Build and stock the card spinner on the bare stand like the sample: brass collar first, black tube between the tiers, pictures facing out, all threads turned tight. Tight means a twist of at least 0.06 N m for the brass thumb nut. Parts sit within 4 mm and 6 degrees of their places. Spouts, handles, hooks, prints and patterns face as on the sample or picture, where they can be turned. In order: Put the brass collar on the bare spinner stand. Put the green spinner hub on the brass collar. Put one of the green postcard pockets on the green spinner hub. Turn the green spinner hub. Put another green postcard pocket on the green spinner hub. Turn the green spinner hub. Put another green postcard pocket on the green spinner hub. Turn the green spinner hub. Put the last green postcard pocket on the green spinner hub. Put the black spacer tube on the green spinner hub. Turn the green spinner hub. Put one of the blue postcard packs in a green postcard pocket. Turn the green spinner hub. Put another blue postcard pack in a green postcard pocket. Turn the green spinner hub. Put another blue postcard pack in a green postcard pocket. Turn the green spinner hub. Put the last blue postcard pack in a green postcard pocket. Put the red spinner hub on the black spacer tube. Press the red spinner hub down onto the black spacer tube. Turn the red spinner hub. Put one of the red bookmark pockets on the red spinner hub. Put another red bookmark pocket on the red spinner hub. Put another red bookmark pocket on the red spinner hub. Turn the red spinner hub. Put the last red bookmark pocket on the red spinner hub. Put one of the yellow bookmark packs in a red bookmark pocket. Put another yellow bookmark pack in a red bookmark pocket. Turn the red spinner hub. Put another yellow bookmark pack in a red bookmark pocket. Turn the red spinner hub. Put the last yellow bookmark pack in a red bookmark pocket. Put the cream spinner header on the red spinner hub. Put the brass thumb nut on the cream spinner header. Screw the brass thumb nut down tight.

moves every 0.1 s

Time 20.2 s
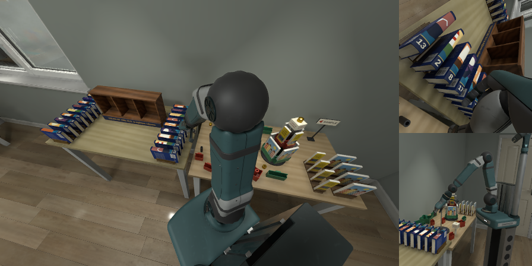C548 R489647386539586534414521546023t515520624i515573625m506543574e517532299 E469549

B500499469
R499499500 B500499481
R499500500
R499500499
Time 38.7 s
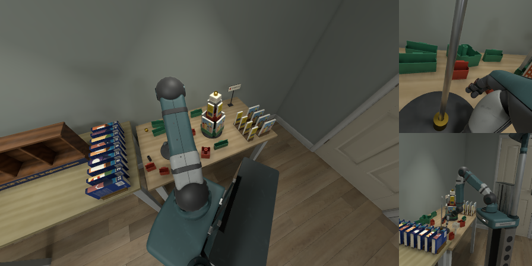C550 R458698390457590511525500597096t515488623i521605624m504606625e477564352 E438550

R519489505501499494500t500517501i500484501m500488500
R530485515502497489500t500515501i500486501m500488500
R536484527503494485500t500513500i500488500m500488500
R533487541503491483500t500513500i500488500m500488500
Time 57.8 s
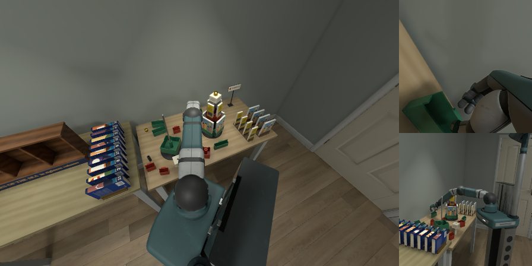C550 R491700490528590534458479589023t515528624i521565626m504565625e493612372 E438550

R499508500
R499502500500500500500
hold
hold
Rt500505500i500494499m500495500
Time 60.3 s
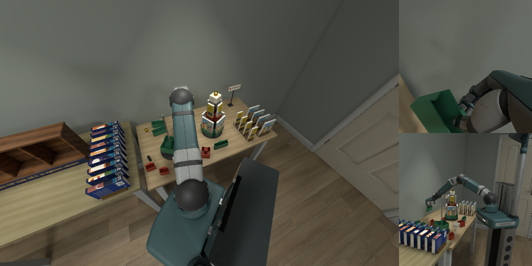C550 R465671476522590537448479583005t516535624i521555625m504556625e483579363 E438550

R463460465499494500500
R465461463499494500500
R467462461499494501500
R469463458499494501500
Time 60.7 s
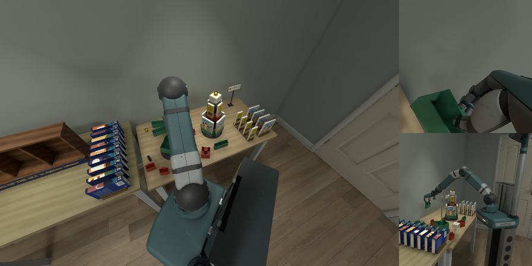C550 R450655461519590539441479578005t516535624i521555625m504556625e479561350 E438550

R471464455499494501500
R474465453499494501500
R476468451498494500500
R478470449498494500500
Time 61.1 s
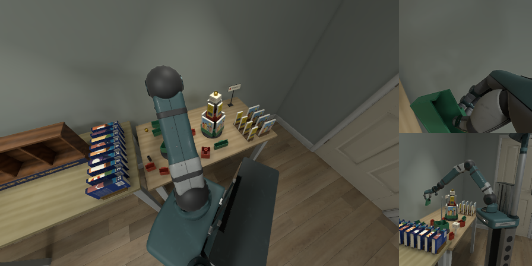C550 R440640442515591540435479573005t516535624i521555625m504556625e478547334 E438550

R480472446499494501500
R482474444499494501500
R485477443499493500500
R487480444499493500500
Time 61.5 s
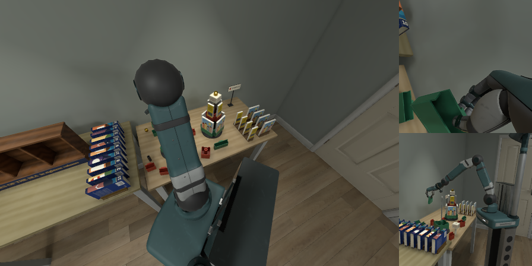C550 R433630419510591541429478567005t516535624i521555625m504556625e482536316 E438550

R490484449498494500500
R492489457498495500500
R495493469499496500500
R497496479
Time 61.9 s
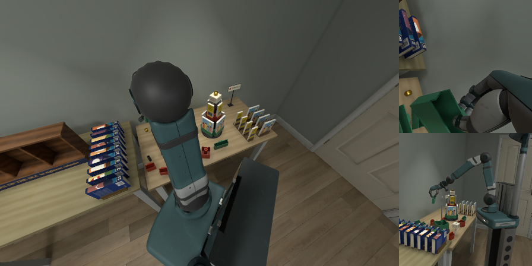C550 R430624401507591541424479561005t516535624i521555625m504556625e487531301 E438550

R498498489499499500500
hold
hold
hold
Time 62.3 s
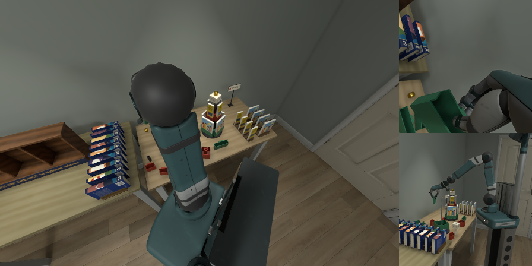C550 R430624398507591540423479561005t516535624i521555625m504556625e488531299 E438550

hold
hold
B500500502
B500500510
B500500521
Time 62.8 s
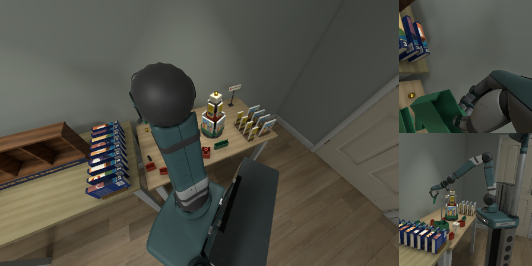C550 R429624398507592540423479561005t516535624i521555625m504556625e488531299 E438550

R499500500 B500500533
B500500543
B500500553
R500500499 B500500561
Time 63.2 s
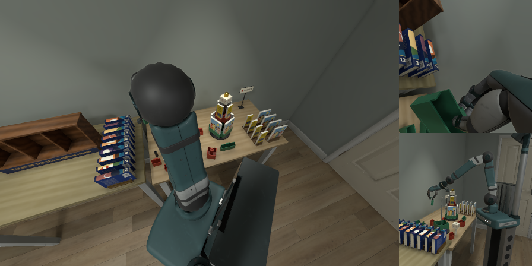C550 R429624398507592540423479561005t516535624i521555625m504556625e488531299 E438550

B500500568
R499500499500500500500 B500500573
B500500578
B500500580
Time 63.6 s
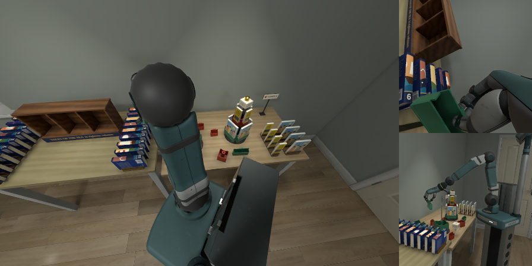C550 R429624397506592540423479560005t516535624i521555625m504556625e488531299 E438550

B500500583
B500500582
B500500581
B500500576
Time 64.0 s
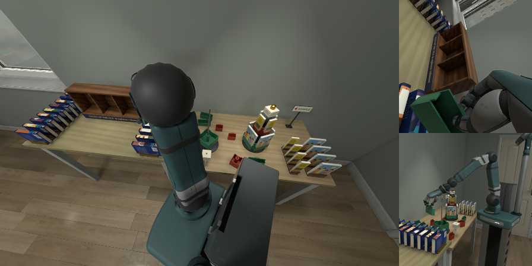C550 R429624398507592540423479560005t516535624i521555625m504556625e488531300 E438550

B500500572
B500500565
B500500558
B500500549
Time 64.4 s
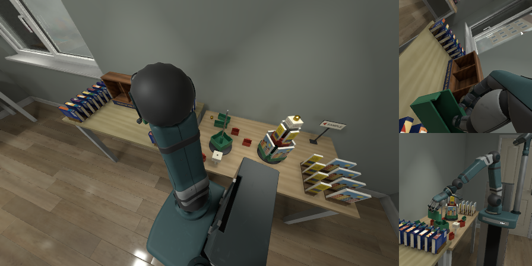C550 R429624398507592540423479560005t516535624i521555625m504556625e488531300 E438550

R500500500 B500500539
B500500529
R501500501t499512496m500494497 B500500518
hold
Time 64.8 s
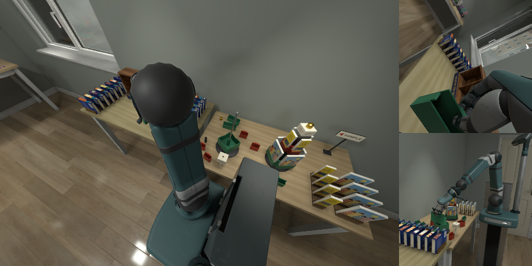C550 R429624398507592540423479560005t516535624i521555625m504556625e488531300 E438550

B495500496
B487500488
B478500481
R502498499 B470501474
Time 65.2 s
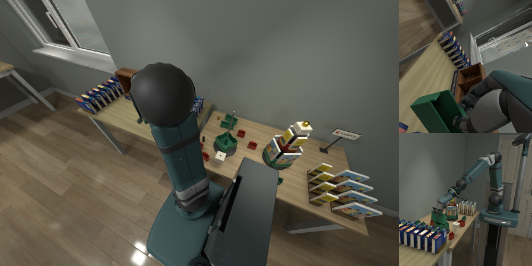C550 R429624398507592540423479561005t515535624i521555625m504556625e488531299 E438550

R501499500 B461501467
B454502462
R502499499 B448502458
B442503453
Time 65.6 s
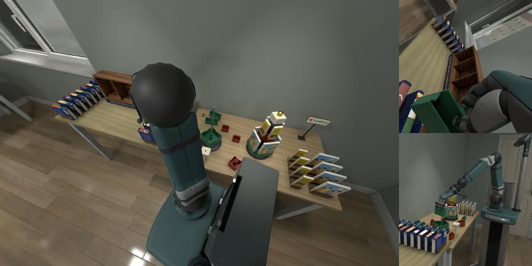C550 R430624398507592540423479561005t515535624i521555625m504556625e488531299 E438550

B437503449
R501499500 B433503445
B430504443
B428504441
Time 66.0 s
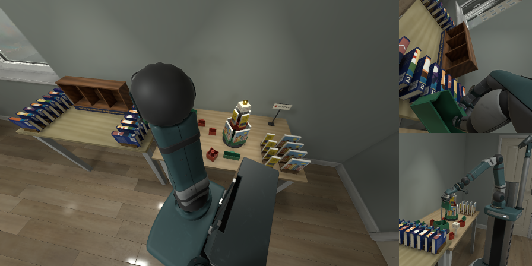C550 R430624398507592540423479561005t515535624i521555625m504556625e488531299 E438550

R501500500 B426504441
B427504442
B428504441
R500500500500500500500 B431504443
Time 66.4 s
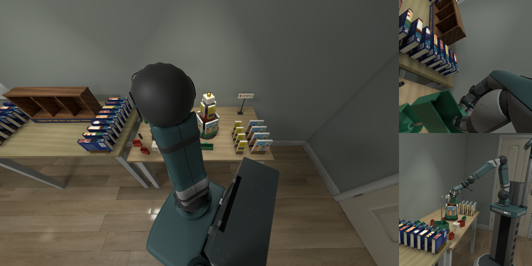C550 R430624398507592540423479561005t515535624i521555625m504556625e488531299 E438550

B435504447
B439503451
R499500500 B444503456
B450502460
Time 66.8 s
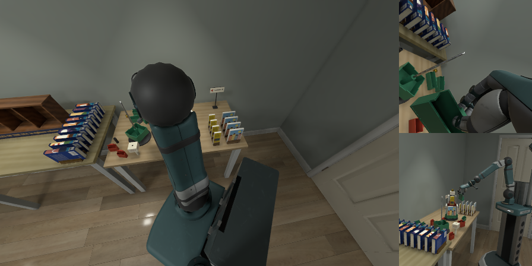C550 R430624398507592540423479561005t515535624i521555625m504556625e488531300 E438550

B458502466
B466502473
R498501500 B473501478
B482501487
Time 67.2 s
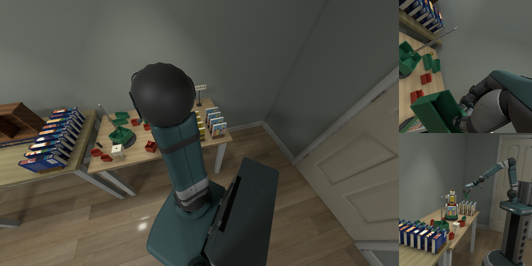C550 R429624398507592540423479561005t515535624i521555625m504556625e488531300 E438550

R499500500 B491501494
hold
hold
hold
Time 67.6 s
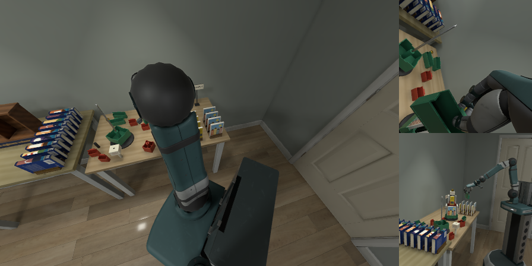C550 R429624398507592540423479561005t515535624i521555625m504556625e488531299 E438550

hold
hold
hold
hold
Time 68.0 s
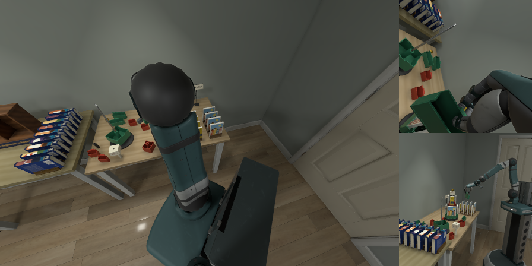C550 R430624398507592540423479561005t515535624i521555625m504556625e488531299 E438550

hold
hold
E503500
E521500
E551500
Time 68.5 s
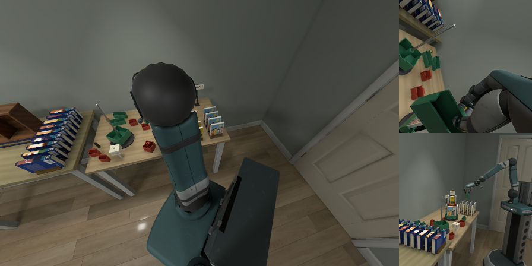C550 R432624399507592540424479562005t515535624i521555625m504556625e489531300 E439550

E585500
E612500
E625500
E619500
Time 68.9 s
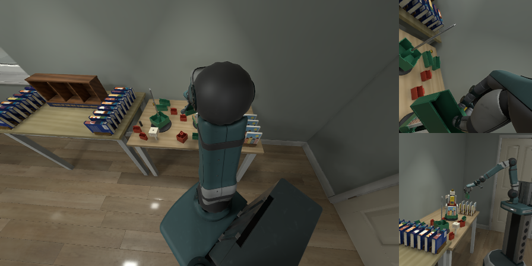C550 R503624414522592533455479587005t515535624i521555625m504556625e516531300 E462550

E595500
E560500
hold
hold
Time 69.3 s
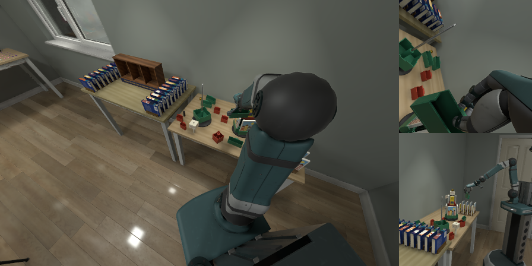C550 R561624404532592524485479597005t515535624i521555625m504556625e537531292 E481550

hold
hold
hold
hold
R496507506500499500500
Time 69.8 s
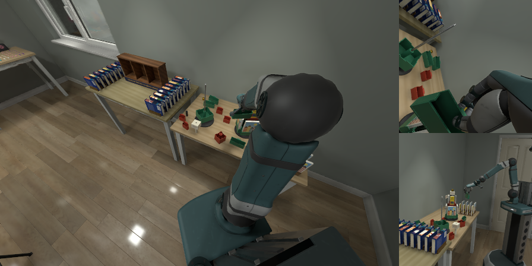C550 R563624404532592524486479597005t515535624i521555625m504556625e537531292 E481550

R491515514500497500500
R484526524500495500500
R479534530500494500500
R474540534500493500500
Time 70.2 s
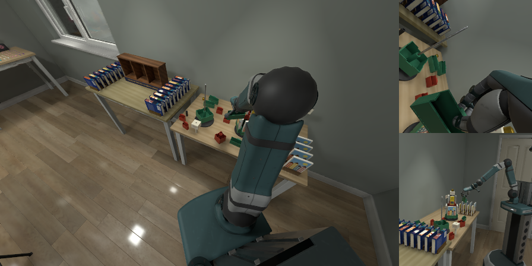C550 R556636414531592526480480596005t515535624i521555625m504556625e539534304 E481550

R472541536501493500500
R471542536501493500500
R471542535501494500500
R470542535500494500500
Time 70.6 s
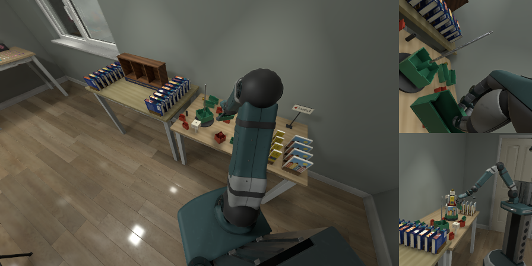C550 R545653429529591529471480594005t515535624i521555625m504556625e538544325 E481550

R469542535500494500500
R469542535501494500500
R468542534501494500500
R468541533501494500500
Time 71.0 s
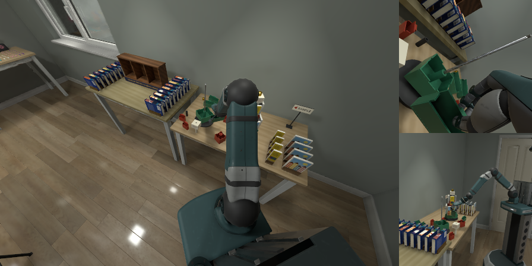C550 R532671443526591531463480591005t515535624i521555625m504556625e534559342 E481550

R469539532501495500500
R472534528501495500500
R476528523501496500500
R482519516501497500500
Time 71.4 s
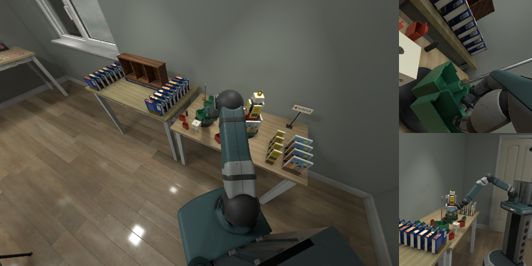C550 R521685454525591533458480588005t515535624i521555625m504556625e529575352 E481550

R488513510
R493506505
hold
hold
R500499500500500500500
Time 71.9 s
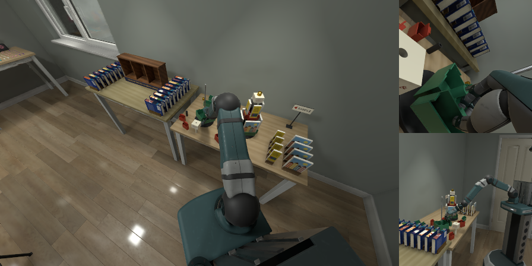C550 R519687456524591534457479588005t515535624i521555625m504556625e527580354 E481550

hold
R498500502499499499500
R497500504498498498500
R497501506497498498500
